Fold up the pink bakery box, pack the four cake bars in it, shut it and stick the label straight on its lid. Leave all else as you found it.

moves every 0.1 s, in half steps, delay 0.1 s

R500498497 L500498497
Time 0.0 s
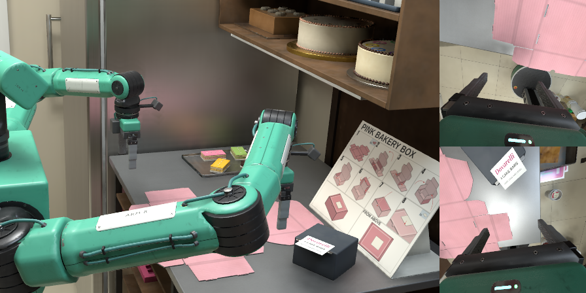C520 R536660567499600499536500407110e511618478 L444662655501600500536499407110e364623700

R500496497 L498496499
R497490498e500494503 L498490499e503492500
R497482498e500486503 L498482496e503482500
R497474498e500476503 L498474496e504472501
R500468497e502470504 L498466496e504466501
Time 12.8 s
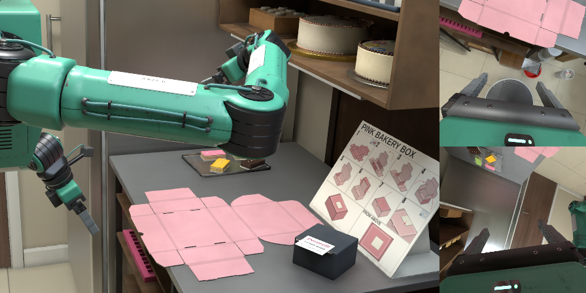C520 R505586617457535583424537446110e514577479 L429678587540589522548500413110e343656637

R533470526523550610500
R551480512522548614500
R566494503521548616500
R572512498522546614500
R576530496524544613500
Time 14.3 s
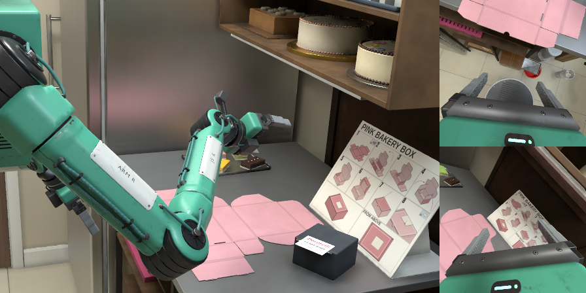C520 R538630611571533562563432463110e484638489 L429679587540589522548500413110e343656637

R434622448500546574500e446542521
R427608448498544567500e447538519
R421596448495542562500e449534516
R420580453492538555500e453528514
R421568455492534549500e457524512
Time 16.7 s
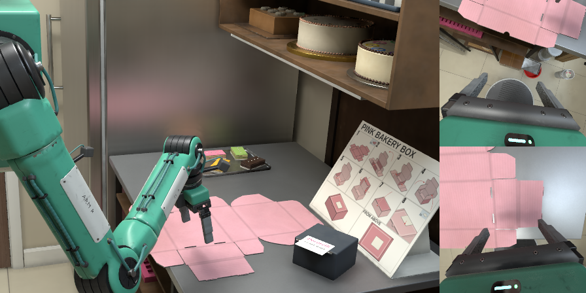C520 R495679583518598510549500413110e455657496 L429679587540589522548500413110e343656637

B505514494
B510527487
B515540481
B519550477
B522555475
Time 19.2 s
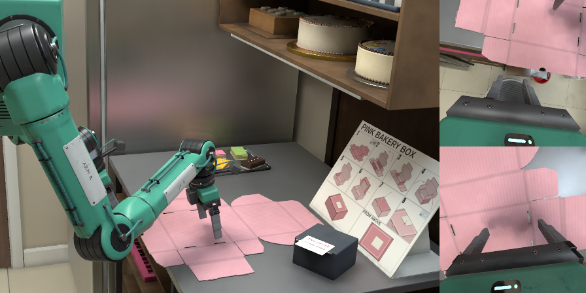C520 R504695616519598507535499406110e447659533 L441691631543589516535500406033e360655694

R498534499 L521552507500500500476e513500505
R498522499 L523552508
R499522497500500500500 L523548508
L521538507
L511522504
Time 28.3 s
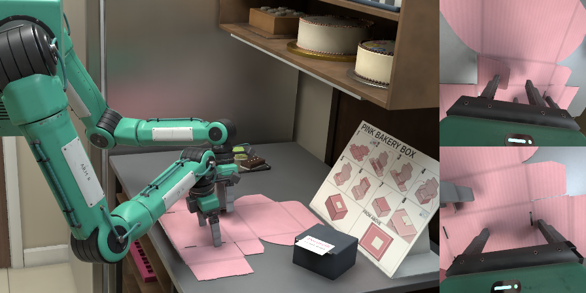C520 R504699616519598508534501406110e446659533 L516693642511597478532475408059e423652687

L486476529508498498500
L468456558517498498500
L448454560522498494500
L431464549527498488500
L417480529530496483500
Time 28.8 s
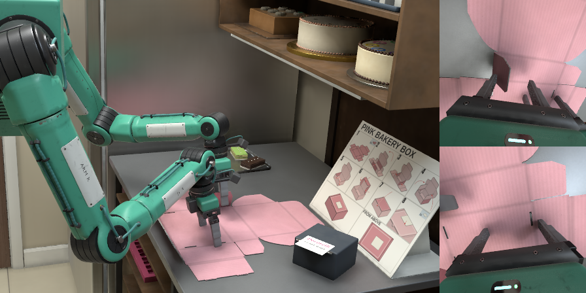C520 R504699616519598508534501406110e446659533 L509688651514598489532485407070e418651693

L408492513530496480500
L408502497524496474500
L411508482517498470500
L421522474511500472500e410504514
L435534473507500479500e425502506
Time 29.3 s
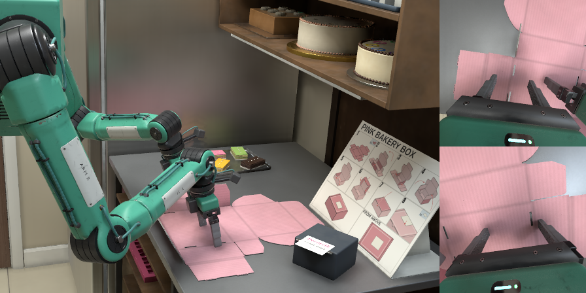C520 R504699616520598508534501406110e446659533 L486686653535593512534500406070e395653702

L474540485504500489500
L513536501
L534528510
L537516512
L531510510
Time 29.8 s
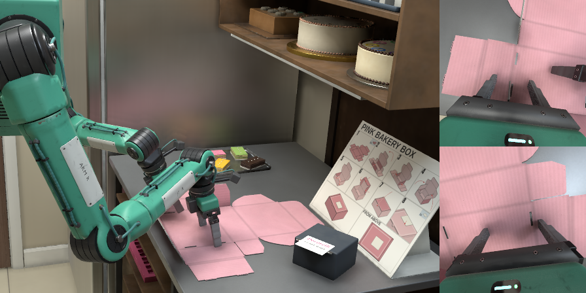C520 R504699616519598508534501406110e446659533 L482695651544588516534500406070e387653702

L526512510
L518522508
L511528504
L503526502
hold
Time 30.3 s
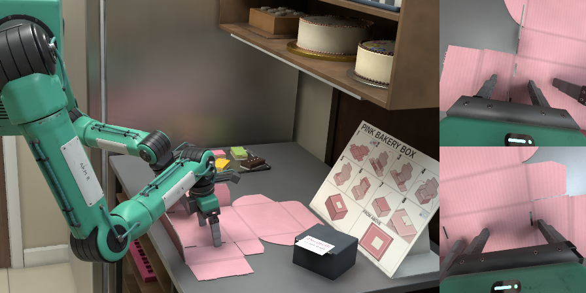C520 R504699616519598508534501406110e446659533 L489698654543589515534500406070e391654701

hold
hold
R497476489498500499460 L497516498
R493434476498500499460 L500518500
R487406458501500498460
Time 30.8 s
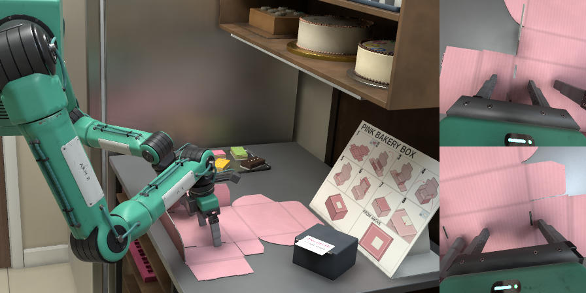C520 R503697615519598507534500406104e446659533 L489698654542590515534500406070e392654701

R475408438502500501460
R460428425503500504460e489500439
R445450419504500505460
R434470417503498506476
R425486417505498507500
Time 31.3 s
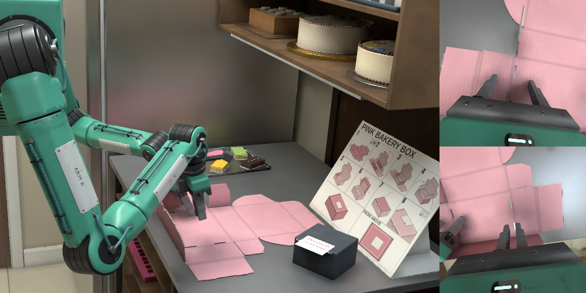C520 R496677599518598509534503406002e443660520 L489698654542589515534500406070e392654701

R425516426509498509500
R429546438511498513500
R454576463509498508500
R486588488506498501500
R525558500
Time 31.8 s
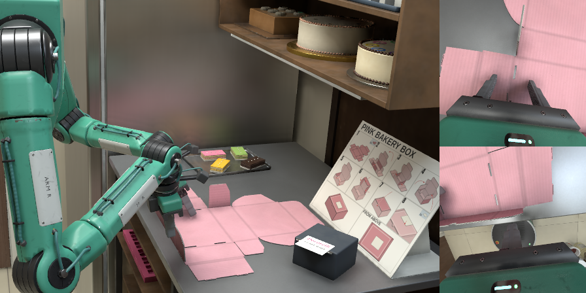C520 R479685582511598517535513407000e424660499 L489698654542589515534500406070e392653701

R554516505
R565492518
R561490534
R548490554
R533490569
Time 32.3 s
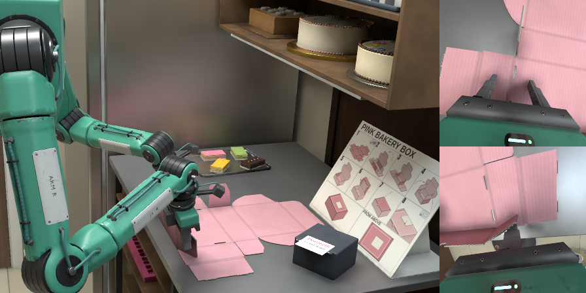C520 R491691586511598518535514408000e431660504 L490698654542589515534500406070e392654701

R512492573
R494496572
R470500566
R453502556
R439504539
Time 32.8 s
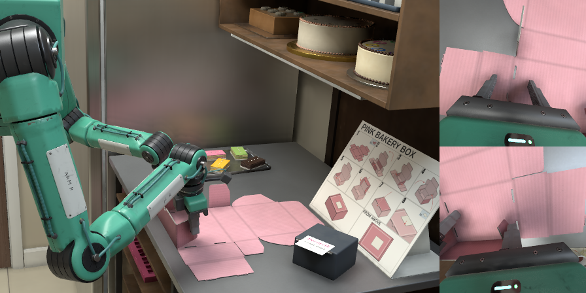C520 R493690604511598518535513407000e437662520 L490698654543589516534500406070e391654701

R439506523
R461504508
R490500501
R536494493501500503500
R577484486500500504500
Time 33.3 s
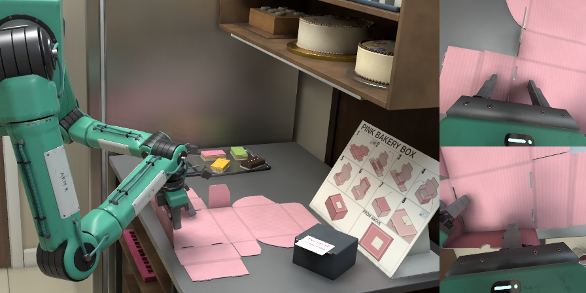C520 R482691610511598518535513407000e431663523 L489698654543589516534500406069e391654701

R599478482496500507500
R600480485492500507540
R597490486490500506540
R598502481492502507540
R597514474493502505524
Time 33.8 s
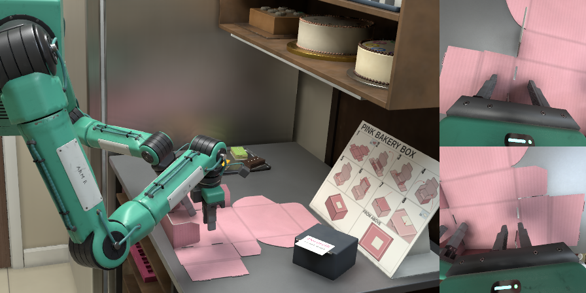C520 R505687606506599514535511407034e448658528 L489698654543589515534500406069e391654701

R592524471494500503500
R582532472492500502500
R568540476
R540542486497500501500
R515540494
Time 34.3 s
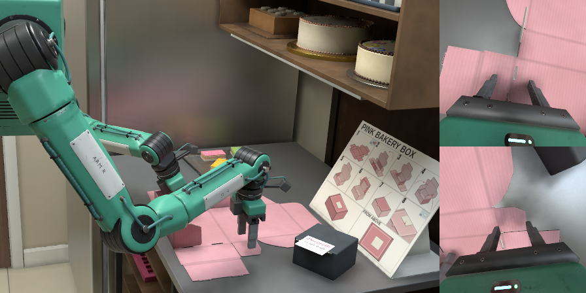C520 R528694600501600507534506406058e462651531 L490698654543589516534500406069e391654701

R500524500
hold
R497504501
hold
R496504500
R486502501500504500500
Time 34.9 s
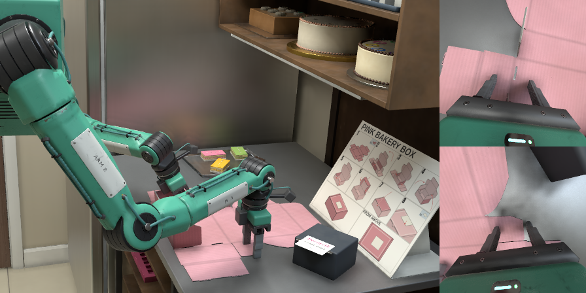C520 R530699599502600506534505406058e462651532 L489698654543589516534500406069e391654701

R477500501502508501500
R477498503502506501500 L497518501
R487498507
R496492507
R496484507
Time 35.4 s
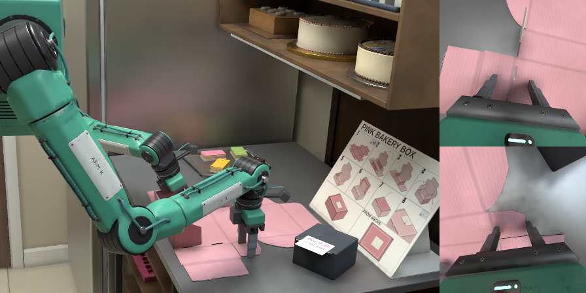C520 R527699599502600506531506405058e460652531 L489698654543589516534500406069e391654701

R496468511503500502500
R493454517510500503500
R488442530521500507500e504498500
R483438543531498510500
R478448561535498511500
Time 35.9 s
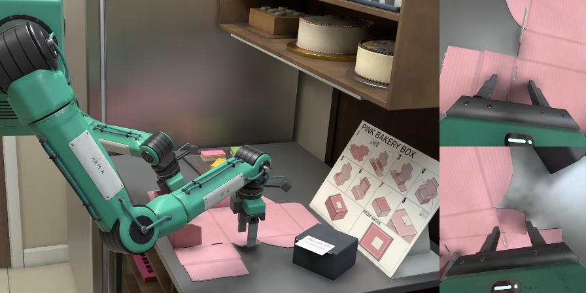C520 R527690602500599513530512405059e461652531 L489698654543589516534500406069e391654701

R475466573534498510500
R471492580523498508500 L498518499
R473522581
R474550575497500501500
R479572562490502497500
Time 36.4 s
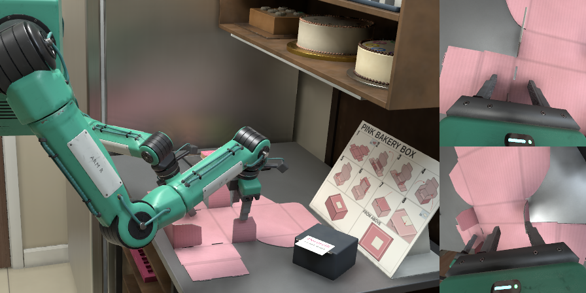C520 R521679618494594532530533410056e460652539 L489698654543589516534500406070e392654701

R487572548491502495500 L497518501501500498500
R489556533493500496500
R491536516
R499504502
R516468484502500497500
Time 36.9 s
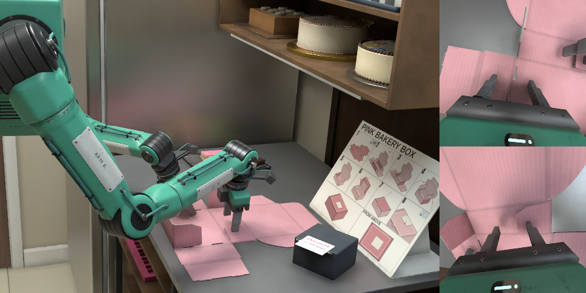C520 R518695629496597524530524408058e458652548 L489698654543589516534500406070e391654701

R535440469502500492500
R561444461495502484500
R578470459487502479500
R581492465480502478500
R571508471478504481460
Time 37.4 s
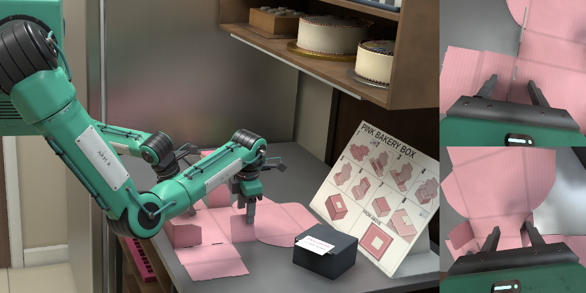C520 R529686622506598520532517407058e464649544 L489698654543589516534500406070e391654701

R551522471481504489460
R527532467484504496460
R506534473491502500474
R489526487
R482514495
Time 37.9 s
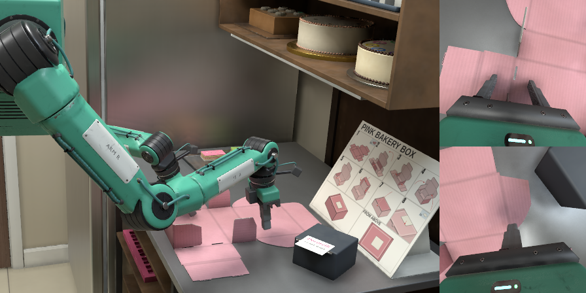C520 R541692614515599505530500405000e469645544 L489698654543589516534500406070e391654701

R481502496
R479484493499500497500
R475466491500500496500
R473460492501500494500
R468462491504500493500
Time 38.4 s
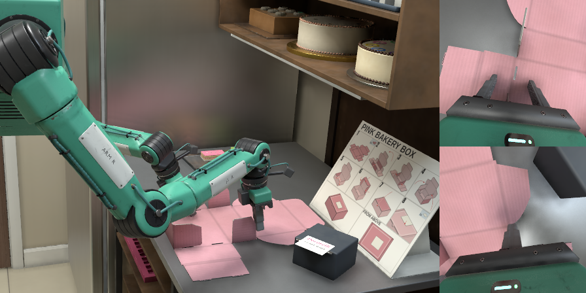C520 R535690613517598505530500405000e465648540 L489698654543589516534500406070e391654701

R460464489504500493500
R454466488502500492500
R448472487502500492500
R443478487503500490500
R443490484502500492500
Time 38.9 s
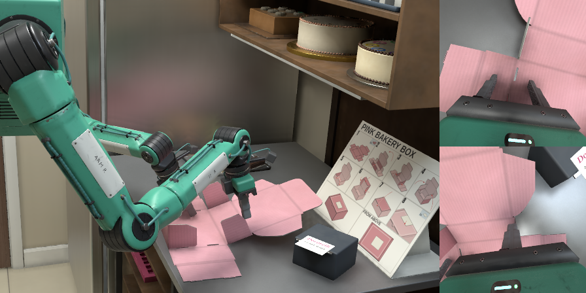C520 R526681610525597508530500405000e459653533 L490698653544589515533500406069e391654701

R440502485502500492500
R441516483502500492500e459518459
R445526483502500492500
R466526488
hold
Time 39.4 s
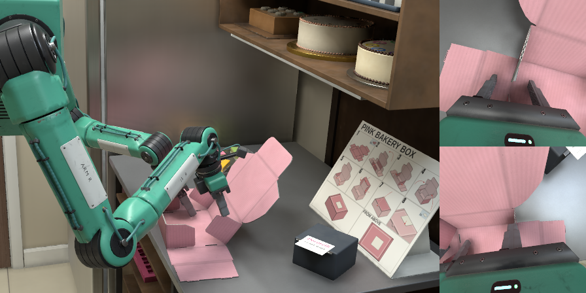C520 R511678606535593511530500405000e449658524 L490698653544588515533500406069e391654701

hold
R503520499
R501520498
R493522496499504502500
R485524494499510502500 L497518501
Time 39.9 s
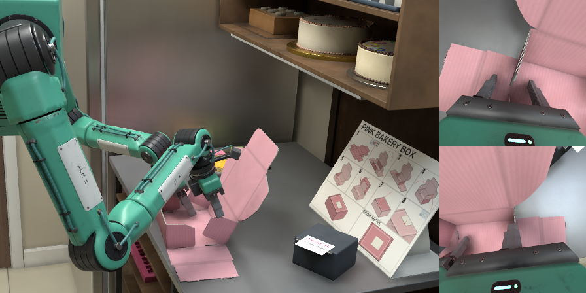C520 R509679605535593511530500405000e447658523 L490698653544588515533500406069e391654701

R481526494499512502500
R479528493499508502500
R482526492500504500500
R486524492500502500500
R494520494
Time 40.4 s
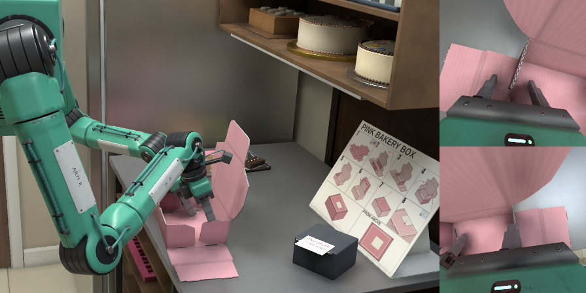C520 R503682604535593509524500403000e441660522 L490698653544588516533500406069e392654701

hold
R504514497
hold
hold
R503512499 L497508501
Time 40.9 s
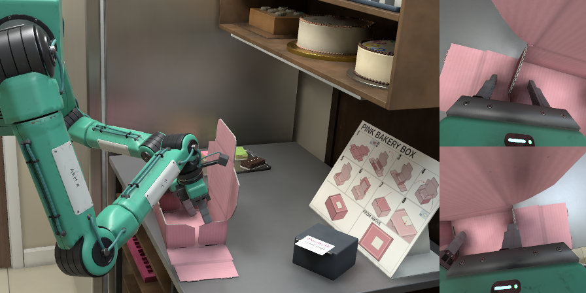C520 R502683604535593509524500403000e441661521 L490698653544588516533500406069e392654701

L497500501500500500500
R503512499 L498498499501510498500
R501512498 L498498495501520498500e501484526
L497500494500516500500
hold
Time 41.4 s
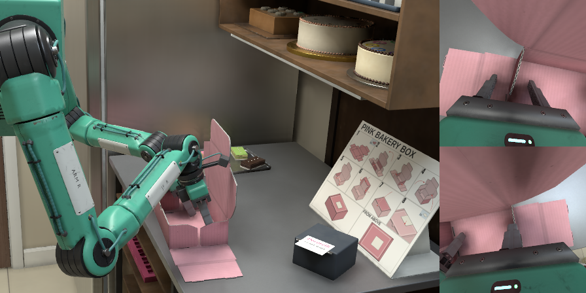C520 R502683604535593509523500403000e441661521 L490698653545588513526500404070e392652703

hold
L498498499501502498460
L498500499501500498460
L498500499499500497460
L499500497498500499465
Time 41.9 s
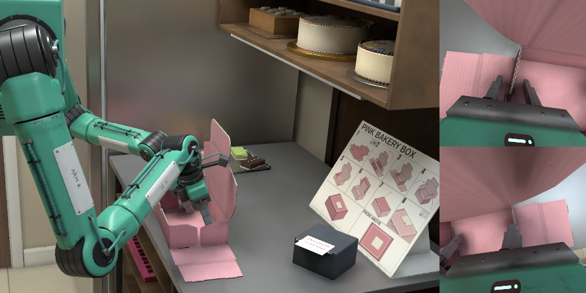C520 R502683604536593509523500403000e440661521 L490698653545588511523501403036e392651705

L498502499500500500500
hold
R497500496
R489466487
R482432471501500503520
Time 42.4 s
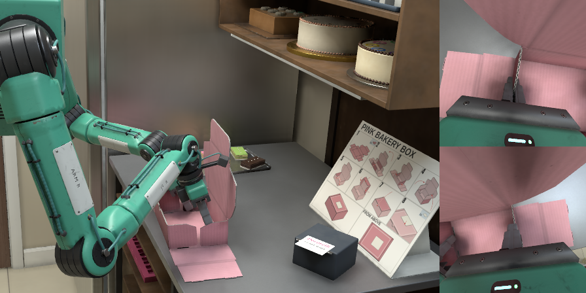C520 R502683604535593509523500403000e440661521 L490697653545588511524500403003e392651704

R484432443505498503500 L498500499492500498500
R492454415511496504500 L498498499484500496500
R498474401515494506500 L498496499480500495500
R501484395515494506500e473480396 L498496499478500495500
R503492396516494509500 L498498499478500495500
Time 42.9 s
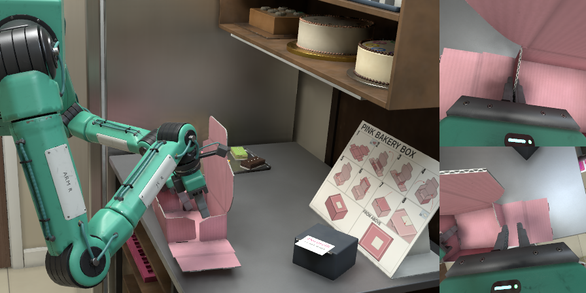C520 R499670587532593516526508404020e437659507 L490697653547588503524491403003e389650707

R504498399515494511500 L499498502482500495500
R504506399516494513500 L498498499489500496500
R503516401516494513500
R502540419516494512500
R499564440517494510500
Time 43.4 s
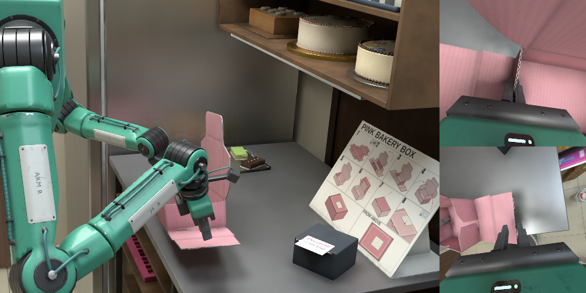C520 R500671560521593531530524408020e427651481 L489697653550586492523478405003e385649710

R498576471514496508500
R498572495510498503500
R497546505
hold
hold
